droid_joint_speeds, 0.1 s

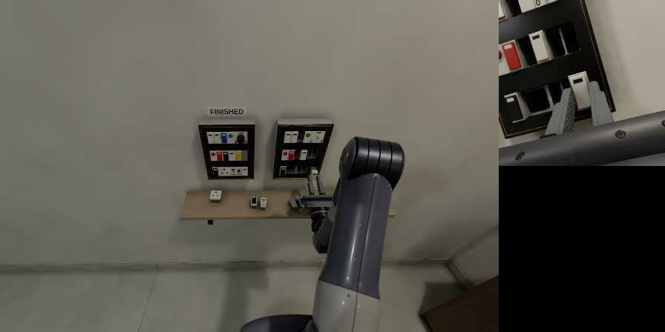R joints 19 54 117 -18 -102 3, 554 -100 955, 94 -1 34, -1 -100 -1, 21. Torso joints 423. Base. Camera 26 151 1459, 77 -1 -64, -2 -100 0

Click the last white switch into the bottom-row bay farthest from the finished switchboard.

[-0.06, 0.01, -0.16, 0.07, 0.14, 0.03, 0.88, 0.000, 0.000, 0.000, 0.00]
